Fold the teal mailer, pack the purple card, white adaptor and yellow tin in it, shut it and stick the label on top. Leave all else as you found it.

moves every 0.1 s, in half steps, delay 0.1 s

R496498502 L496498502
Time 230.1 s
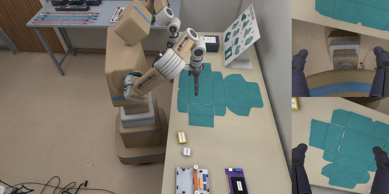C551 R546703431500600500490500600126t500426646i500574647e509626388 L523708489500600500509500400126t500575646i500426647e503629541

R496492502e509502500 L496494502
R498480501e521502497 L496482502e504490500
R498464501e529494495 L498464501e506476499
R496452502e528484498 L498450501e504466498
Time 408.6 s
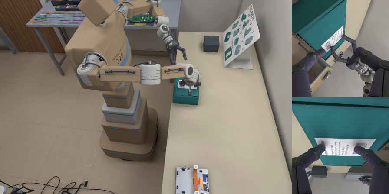C551 R546734456509586550401501516059t500461646i500536646e490650400 L537716495545551426566426489059t500538646i500463647e495671601

R492506497t500487500i500505500 L519476546
R492506497t500490500 L510484526
R490506498t500490500i500505500
R490506498t500493500i500504500
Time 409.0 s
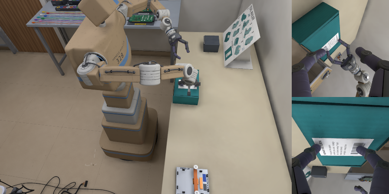C551 R545734456509586550401501516072t500452646i500540646e489649399 L542711505544551426566426489059t500538646i500463647e489667608

R492506497t500493500i500505500 L499498498
R492504497t500497500
R490504498t500498500i500505500
Rt500500501
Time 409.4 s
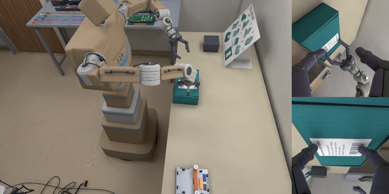C551 R544734456509586550401501516081t500447646i500544646e489649398 L542711505544551426566426489059t500538646i500463647e489667608

Rt500503501
R495498498t500505501i500503501
R496490500t500506500i500500501
R495482509t500507500i500499500
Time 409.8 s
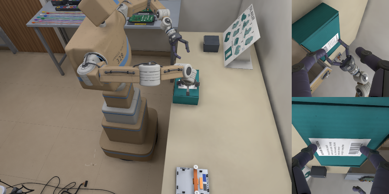C551 R544734456509586550401501516085t500446646i500548646e489649398 L542711505544551426566426489059t500538646i500463647e489667608

R498476519t500507500
R501482530t500503500
R503494540t500501500
R502508532
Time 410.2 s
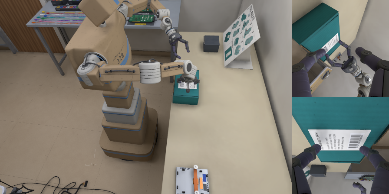C551 R544731461508586550401500516077t500454646i500546647e490648403 L542711505544551426566426489059t500538646i500463647e489667608

R500516520
R499516507
R498512501t500499500i500499500
R499506498t500504500i500492500
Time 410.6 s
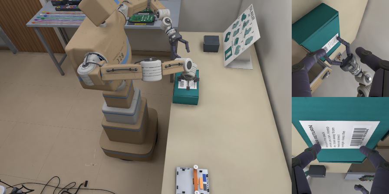C551 R545734465508586550401500517076t500454646i500546647e491650405 L542711505544551426566426489059t500538646i500463647e489667608

R501506497t500510500i500483499
R501504497t500520498i500470495
R501504497t500524496i500468492
R499504498t500501500i500507501
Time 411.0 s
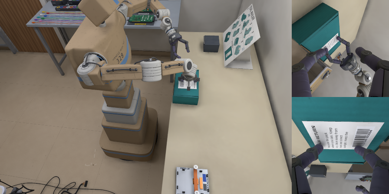C551 R547734465509586550401501517045t500464645i500526644e491651406 L542711505544551426566426489059t500538646i500463647e489667608

R499504498t500494502i500516504
R499502498t500487503
R503502496t500491503i500505501
R505504496t500492502
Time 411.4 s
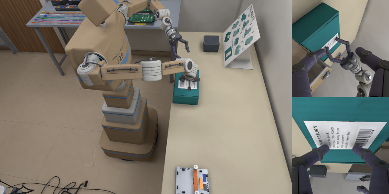C551 R547734465509586550401501516048t500469645i500534647e491651407 L542711505544551426566426489059t500538646i500463647e489667608

R505504496t500496502i500499500
R502506495t500503500i500493499
R502506495t500509499i500485497
R502506495t500517495i500473492
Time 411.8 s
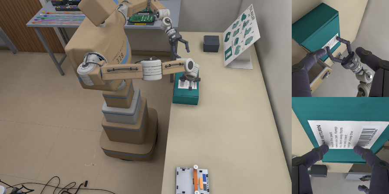C551 R549734465509586550401501516044t500470645i500531646e491652408 L542711505544551426566426489059t500538646i500463647e489667608

R502504495t500519494i500473491
R498504496t500515496i500482494
R499500498t500492504i500511506
R501498497t500486507i500518508
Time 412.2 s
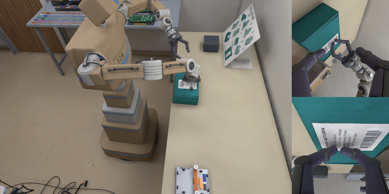C551 R550735465508586550401500516000t500488640i500505639e491653410 L542711505544551426566426489059t500538646i500463647e489667608

R503498496i500514507
R505502496t500488506
R505504496t500493503
R505504496t500503500i500490497
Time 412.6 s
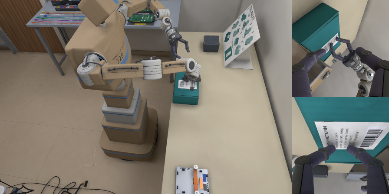C551 R551734465508586550401500516022t500482645i500521647e491653411 L542711505544551426566426489059t500538646i500463647e489667608

R505506496t500510496i500480492
R505504496t500517493i500471486
R500504496t500515494i500477489 L496496497
R496500497t500508498i500490497
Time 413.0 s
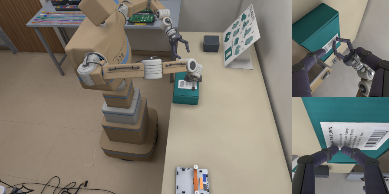C551 R553735464508586550401500516000t500491642i500504641e491655412 L542711505544551426566426489059t500538646i500463647e489667608

Rt500491505i500512507
Rt500491504i500512506
Rt500491504
R496498497t500486504i500511502
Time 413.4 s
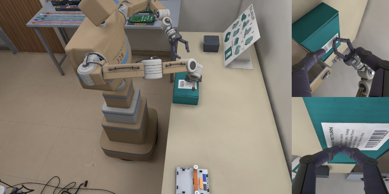C551 R553734464508586550401500516002t500491643i500510645e491655413 L542711505544551426566426489059t500538646i500463647e489667608

R496482495t500472502i500524501
R494462487t500467501i500527500
R489446468t500478500i500516500
R485442445t500497500i500505500
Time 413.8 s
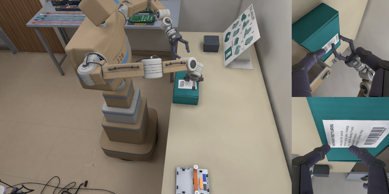C551 R553730463508586550401500517056t500461646i500533647e491649409 L542711505544551426566426489059t500538646i500463647e489667608

R483450426t500506500
R484458413
R483466406
R481466407
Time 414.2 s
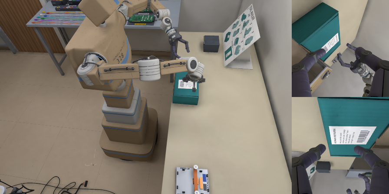C551 R550721448509586550401500517054t500464646i500535647e487642395 L542711505544551426566426489059t500538646i500463647e489667608

R480466410t500501500
R483470415
R486474427
R488480446
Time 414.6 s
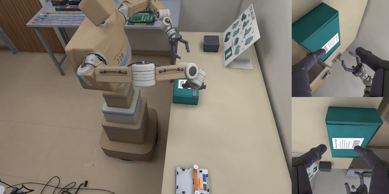C551 R547714430509586550401500517053t500465646i500535647e482637385 L542711505544551426566426489059t500538646i500463647e489667608

R492488468
hold
hold
R496498502
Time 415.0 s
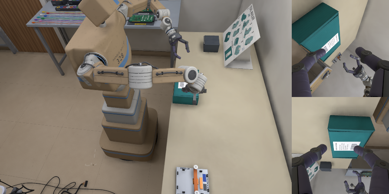C551 R546713424508586550401500517053t500465646i500535647e481636383 L542711505544551426566426489059t500538646i500463647e489667608

hold
hold
hold
hold
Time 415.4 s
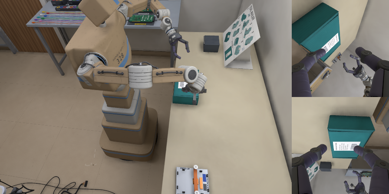C551 R546713424508586550401500517053t500465646i500535647e481636384 L542711505544551426566426489059t500538646i500463647e489667608

hold
hold
hold
hold
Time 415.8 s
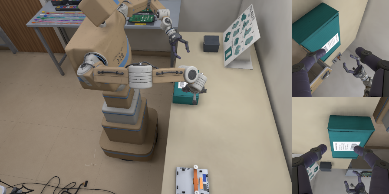C551 R546713425508586550401500517053t500465646i500535647e481636384 L542711505544551426566426489059t500538646i500463647e489667608

done
